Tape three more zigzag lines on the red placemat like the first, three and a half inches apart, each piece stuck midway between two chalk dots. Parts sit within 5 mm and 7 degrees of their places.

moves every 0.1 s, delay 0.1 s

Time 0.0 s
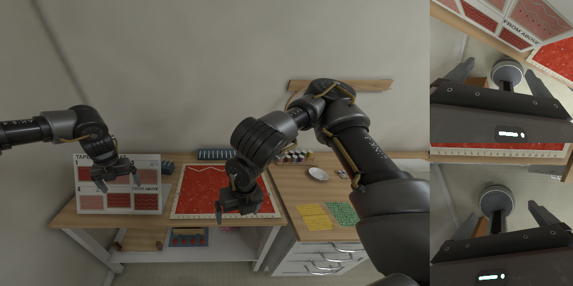C534 R519615311500600500597500526110e570533340 L410619343500600500597500526110e384532290 E485534

hold
L500495500
L500486500
L500480500e503485496
L500481499e505481496
L500486500e505484497
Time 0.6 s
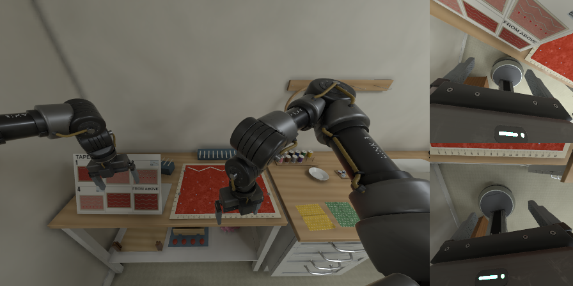C534 R519615311500600500597500526110e570532340 L409614343500600500597500526110e384529289 E485534

L501493500
hold
L500500500
hold
R500499499
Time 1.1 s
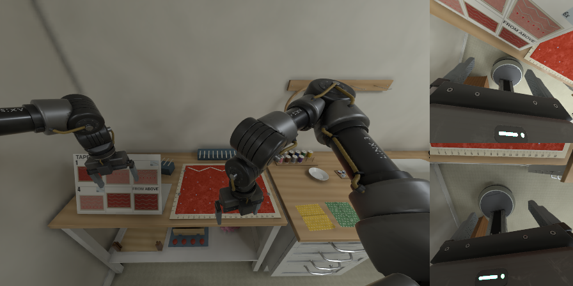C534 R519615311500600500597500526110e570533340 L410611342500600500597500526110e386525288 E485534

R500494499e500494500 L500494500e500494500
R500486500e500486500 L500485500e500485500
R500478500e501478500 L500477500e500477500
R500474500e501475499 L500474499e500475500
R501474499e501475499 L500475499e500476500
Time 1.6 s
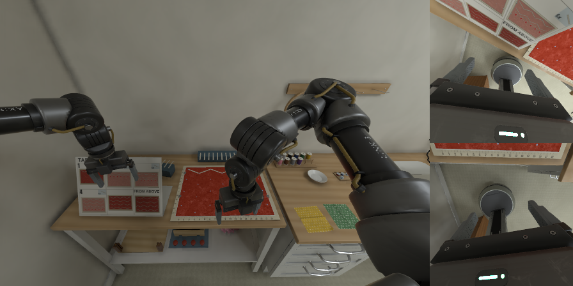C534 R519615311500600500597500526110e570534340 L410611342500600500597500526110e386526288 E485534

R500479500e500479500 L500479500e500479500
R500487500e499487501 L500487500e500486501
hold
hold
hold
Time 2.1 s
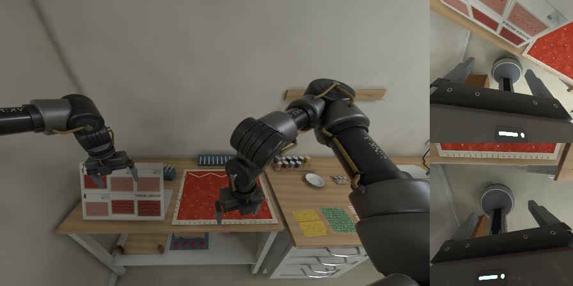C534 R519615311500600500597500526110e570533341 L409611342500600500597500526110e385525288 E485534

L500499500
hold
hold
B503500494
B508500483
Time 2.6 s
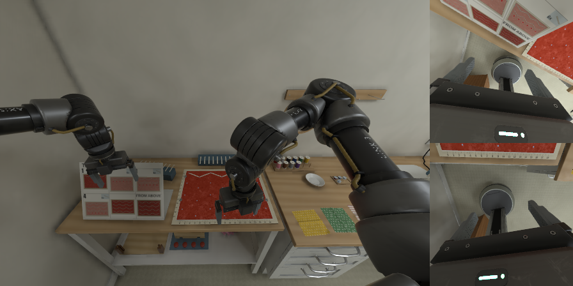C534 R519615311500600500597500526110e570533341 L409611343500600500597500526110e385525288 E485534

B513500470
L502501503 B518499459
L503501503 B523499448
R502501502 L503500503 B527498439
R502500501 B530498432
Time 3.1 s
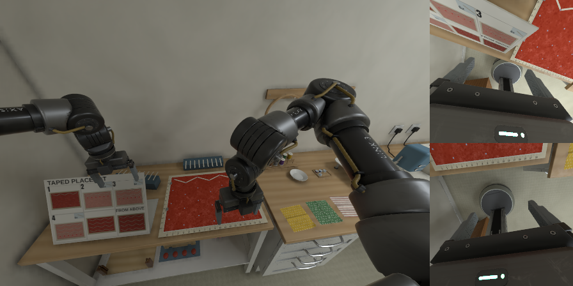C534 R519615311500600500597500526110e570533341 L410611343500600500597500526110e386525289 E485534

B533498428
B535498424
L501500500 B536497420
R501501500 B535497421
B534497424
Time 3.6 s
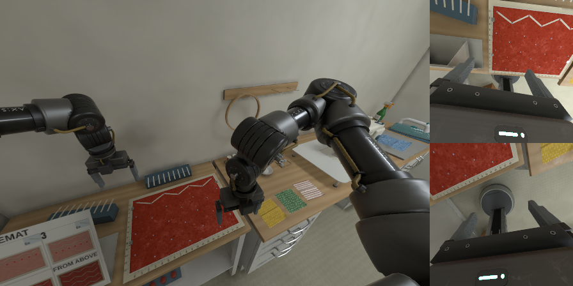C534 R519615311500600500597500526110e567533340 L410611343500600500597500526110e385525283 E485534

B533498428
B530498434
B527498441
R499499499 B522499450
L499499498 B518499461
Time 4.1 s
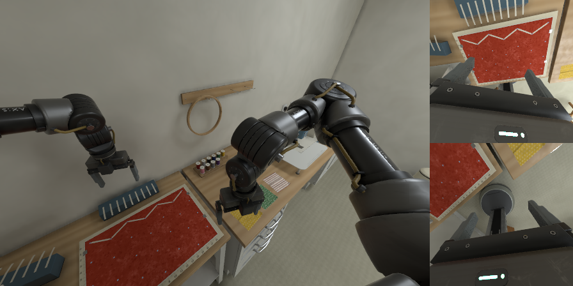C534 R519615311500600500597500526110e568533340 L410611343500600500597500526110e385525285 E485534

B513499472
B507499484
R498499498 L498499497
hold
hold
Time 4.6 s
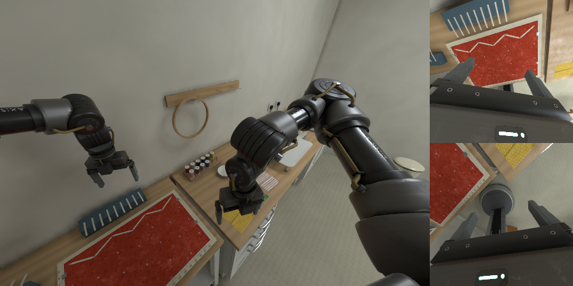C534 R518615311500600500597500526110e570533340 L409611342500600500597500526110e385525288 E485534

hold
hold
B500500500 E501501
E515507
E543520
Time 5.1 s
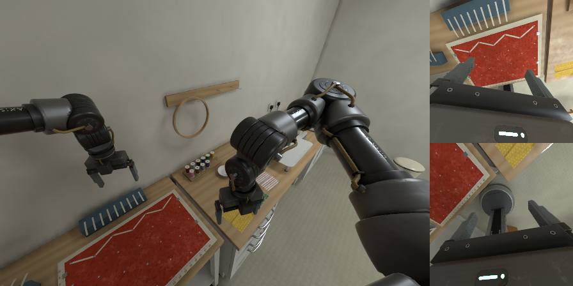C534 R519615311500600500597500526110e570533340 L410611343500600500597500525110e385525288 E485534

E578535
E608550
E626558
E626558
E610551
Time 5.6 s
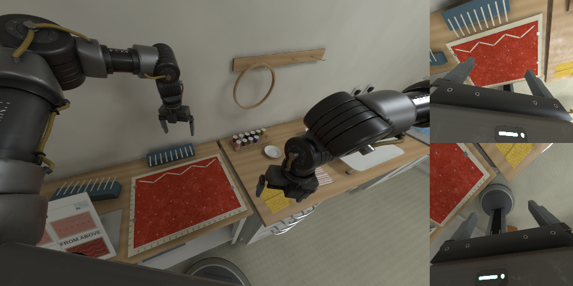C546 R555610296500600500598500479110e613528298 L472606373500600500598500479110e426520336 E512547

E580537
hold
hold
hold
hold
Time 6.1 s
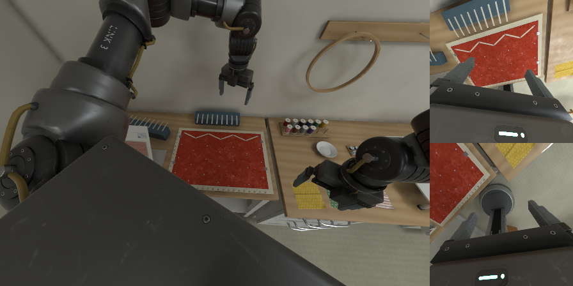C555 R574607276500600500585500447110e630525259 L522603377500600500585500447110e466517357 E532556

hold
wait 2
L502513506500496500460
L506527512500492500460
L510543519500489500460
L514551524500487500460
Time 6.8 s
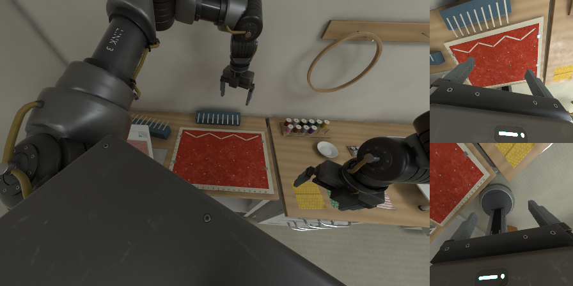C555 R574607276500600500585500447110e630525258 L524608379500600500587500451103e468521359 E532556

L515556525500485500460
L515555524501485500460
L514556523501486500460
L514556523501486499460e535557490
L514558522503487497460e530560487
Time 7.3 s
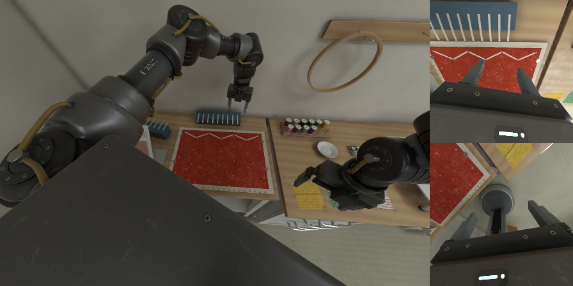C556 R574607276500600500585500447110e630525258 L531635391500600499597500474068e483543358 E532556

L513557521506488496463e525557484
L510549516507491496500e516545485
L506537511506493496500
L504521506505496497500
L502511503
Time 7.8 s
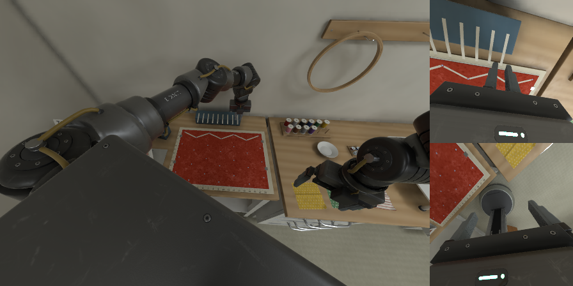C556 R574607276500600500585500447110e630525258 L536661399505600506600496492016e495568351 E532556

L501504501
hold
hold
hold
hold
L500506501501501499500
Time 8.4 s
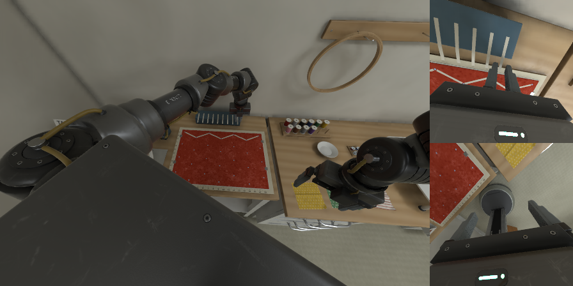C556 R574607276500600500585500447110e630525258 L536664400506599509600495493016e495571351 E532556

L501513502502501498497
L500514502
L500509501501500499500
L501504500501501499497
hold
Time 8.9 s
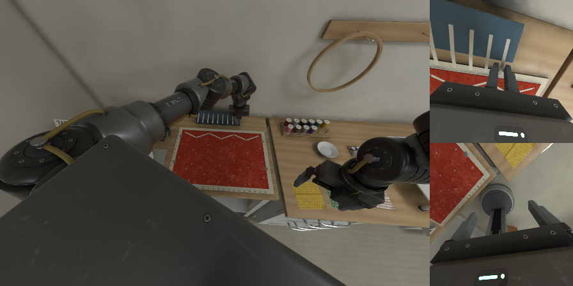C556 R574607276500600500585500447110e630525258 L537668401508599511599493493013e494574350 E532556

L500500500500500500497
hold
hold
L500499500
L500493500
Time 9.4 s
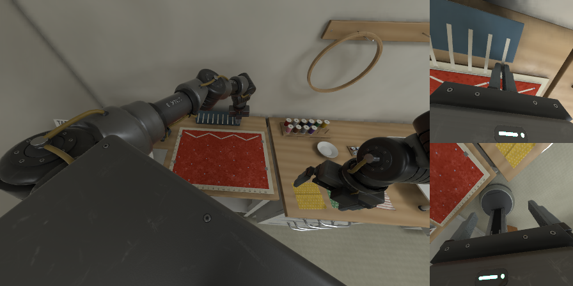C556 R574607276500600500585500447110e630525258 L537669401508599511599493492006e494574350 E532556

L500485499499501500500
L502478492497505502500
L505476482495512505500
L511480467493521507500
L515485456493528507500
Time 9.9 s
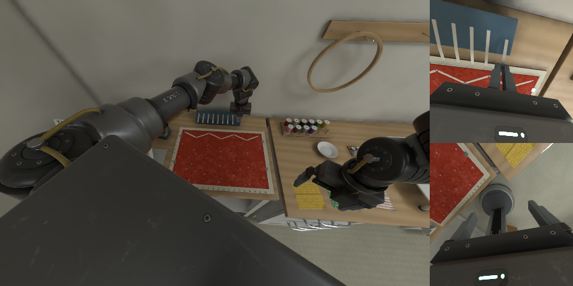C556 R574607276500600500585500447110e631525258 L538661398506600507599495485006e494568352 E532556

L517492450496532504500
L516499449498534502500e497483504
L515505449499534500500
L516509449499533500500
L517516450499533500500
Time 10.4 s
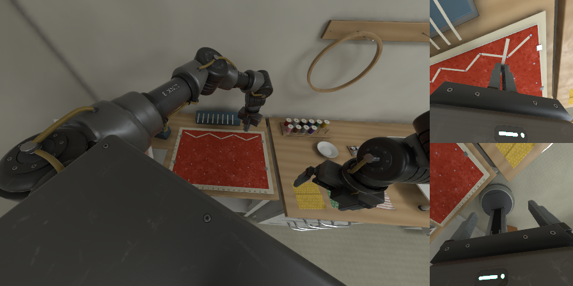C556 R574607276500600500585500447110e630525258 L546658374500600500577500436006e495560352 E532556

L517522452500531500500
L512527463500524500500
L507526478500515500500
L503519490500507500500
L501509497
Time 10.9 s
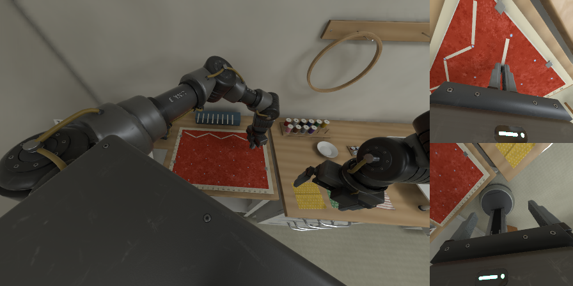C556 R574607276500600500585500447110e630525258 L552669354500600500540500408006e501565348 E532556

L500503500
hold
hold
hold
L499509500
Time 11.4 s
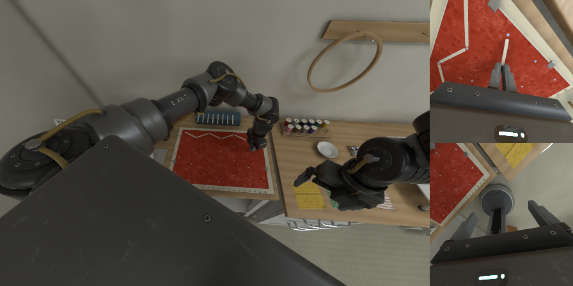C556 R574607276500600500585500447110e630525258 L553672353500600500538500408006e502567347 E532556

L499517500
L499517500
L501511500500500500510
hold
L500502499
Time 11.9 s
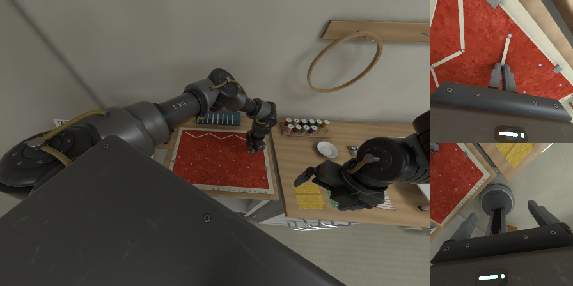C556 R574607276500600500585500447110e630525258 L552677353500600500538500408006e503572345 E532556

hold
L499499500
L498494501500500501500e501491501
L496491503
L494494506501500502500
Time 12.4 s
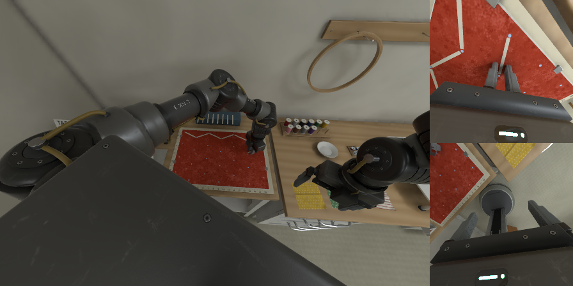C556 R574607276500600500585500447110e630525258 L552677353500600500538500408016e503571345 E532556

L493502507501500503500
L495508505
L498510502
L500507501501500499500
L500504500501500498500
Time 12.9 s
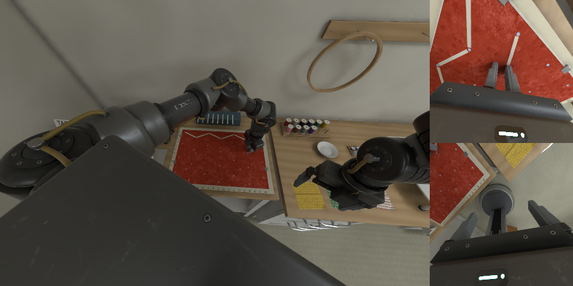C556 R574607276500600500585500447110e630525258 L550678356497600501538502408017e504571345 E532556

L500504500501500497500
L500504500502500497500
L500504500502500497500
L501503500
L501500501
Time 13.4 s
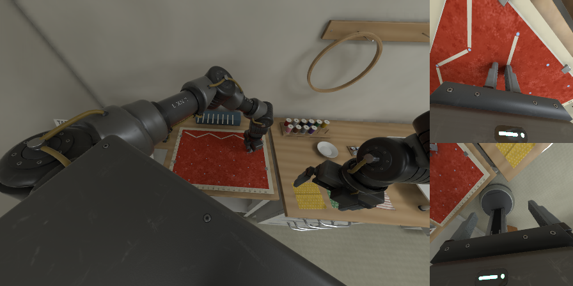C556 R574607276500600500585500447110e630525258 L550678356501600503538502408016e501571347 E532556

L504496502
L515496507500500500500
L525498510
L520504507
L509507503
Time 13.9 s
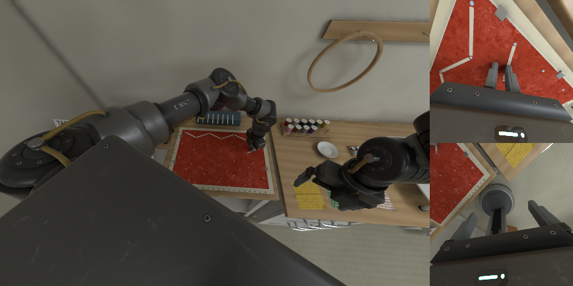C556 R574607276500600500585500447110e630525258 L555677358502600503538502408016e505571344 E532556

L501506500500500501500
L500504500499500502500
L500504500499500503500
L500503500499500504500
L500500500
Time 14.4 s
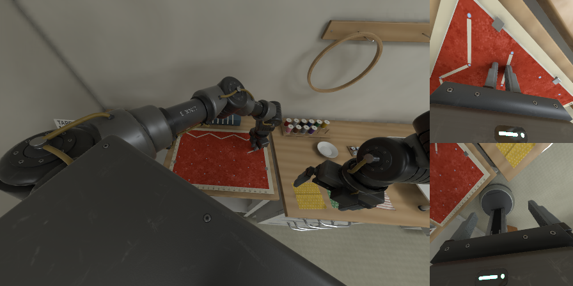C556 R574607276500600500585500447110e631525258 L558678359499600502538502408016e510574339 E532556

L502497501
L507497504
L512498506
L510503504
L505506501500500499500
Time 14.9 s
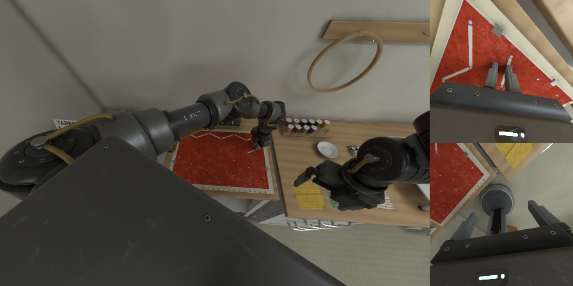C556 R574607276500600500585500447110e630525258 L560677360497600501538502408016e515575334 E532556

L501505500
L500504500
hold
hold
hold
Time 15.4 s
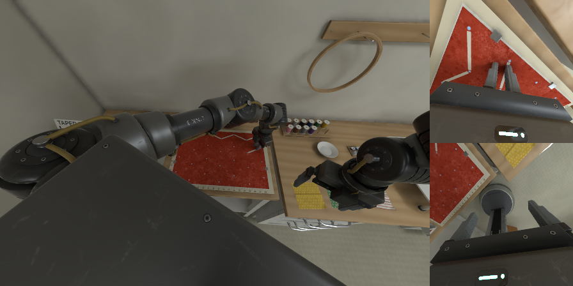C556 R574607276500600500585500447110e631525258 L562678361498600501538502408017e517578332 E532556

L500496500499500499500
L499486501499499498500
L495474507499495498500
L489468513499490499500
L480467525500481499500
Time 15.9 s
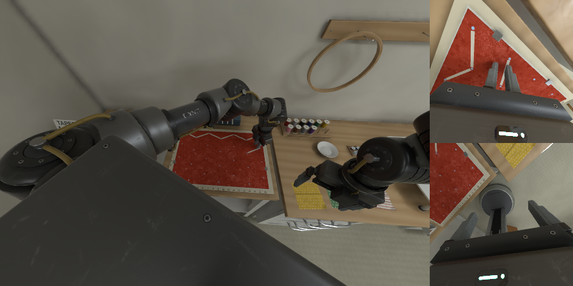C556 R574607276500600500585500447110e630525258 L560673361500600500540500408016e512572337 E532556

L472471534500473500500
L467479540500469500500
L466485542499468500500
L466491542500468500500
L467494541501468499500
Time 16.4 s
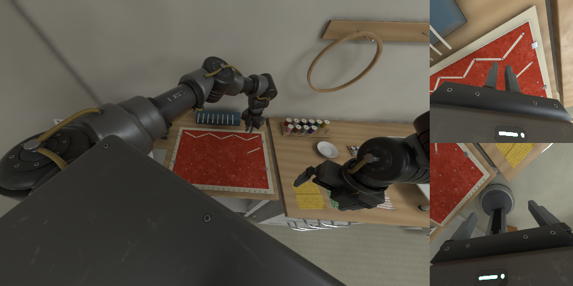C556 R574607276500600500585500447110e630525258 L547660378501600500576499435016e499565349 E532556

L468499540502468498500
L468503540503468497500
L473509534503474497500
L480513525503481497500
L490512513502490498500
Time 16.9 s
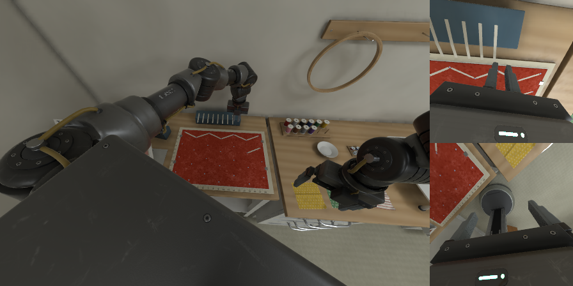C556 R574607276500600500585500447110e630525258 L533659397503600503598498480016e490568354 E532556

L497507505
L501503500501500500500
hold
hold
hold
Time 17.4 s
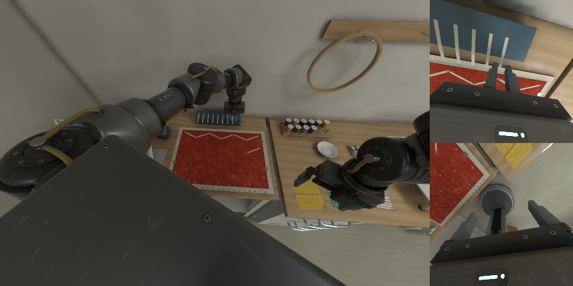C556 R574607276500600500585500447110e630525258 L529664401505600506600496493016e488571354 E532556

L500507500501500500500
L501514500502500500497
L501514499
L500509500
L500504500501500500497
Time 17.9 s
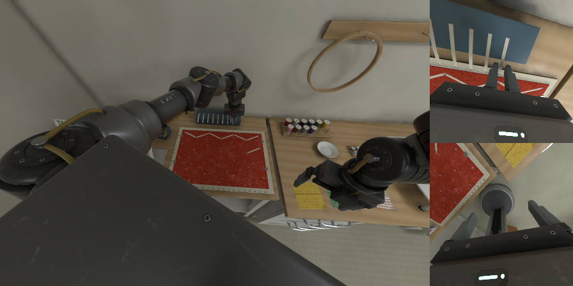C556 R574607276500600500585500447110e630525258 L529668401505600508600496492013e489574353 E532556

hold
L500500500500500500497
hold
hold
L501498500
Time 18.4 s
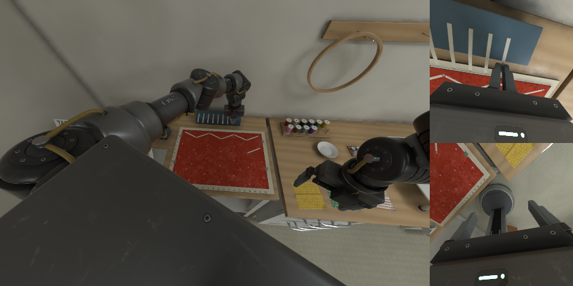C556 R574607276500600500585500447110e630525258 L529669401504600508600496492006e490575352 E532556

L500492500
L499485500500501500500
L500480495498507501500
L501479488495515504500
L502481481495525505500e502481503
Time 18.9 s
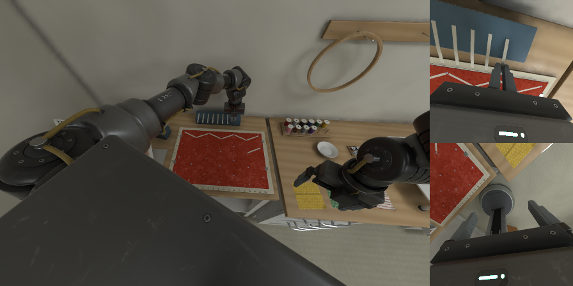C556 R574607276500600500585500447110e630525258 L529664401504600507599497489006e487571354 E532556

L503487476495532504500e496480505
L502492474497535503500
L502495473499536501500
L502497474500536500500
L502499474499536500500
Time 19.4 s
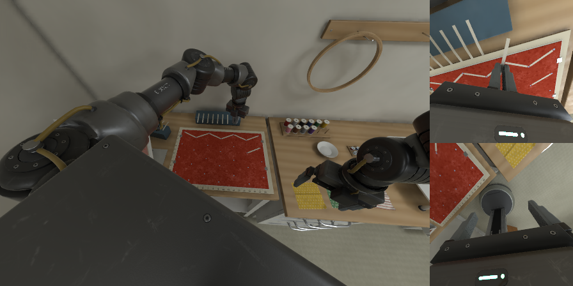C556 R574607276500600500585500447110e630525258 L530658389500600501580501440006e485562357 E532556

L503501474499535500500
L504502474500535500500
L503504474500535500500e499491501
L503506474499535500500e503491499
L503507474499536500500
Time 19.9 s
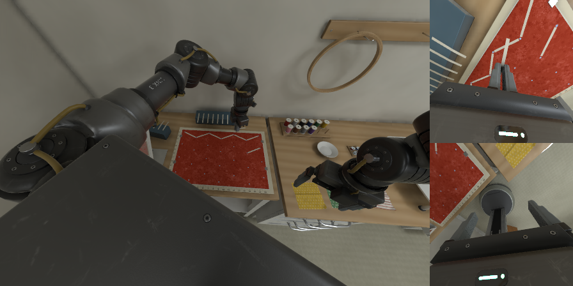C556 R574607276500600500585500447110e630525258 L532658376500600501529501404006e481558359 E532556

L503510473500536500500
L503514473500536500500
L503517475500534500500
L502522480500528500500
L501524485500520500500
